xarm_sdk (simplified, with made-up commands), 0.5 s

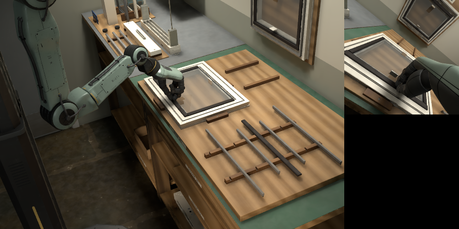R 488 132 75, 1 1 -100, 100 2 1, 0, tips 19 50 148, 31 60 149, 8 62 149, -13 48 76. Base. Camera 39 -1225 979, 25 78 -57, 92 -37 -10
arm.set_servo_cartesian([488.4, 132.4, 75.0, 179.3, -0.3, 91.4])
arm.set_gripper_position(0)
arm.move_thumb(19.2, 50.3, 148.4)
arm.move_index(30.6, 60.2, 149.2)
arm.move_middle(7.7, 61.7, 149.2)
arm.move_ring(-13.4, 48.5, 75.9)
base.move(0.0, 0.0, 0.0)

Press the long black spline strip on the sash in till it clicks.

arm.set_servo_cartesian([486.3, 132.2, 58.4, 179.8, -0.1, 91.4])
arm.move_thumb(19.3, 54.5, 147.3)
arm.move_index(29.9, 60.1, 149.5)
arm.move_middle(7.7, 60.7, 149.2)
arm.move_ring(-13.4, 49.6, 73.3)
base.move(-0.1, 0.0, 0.0)
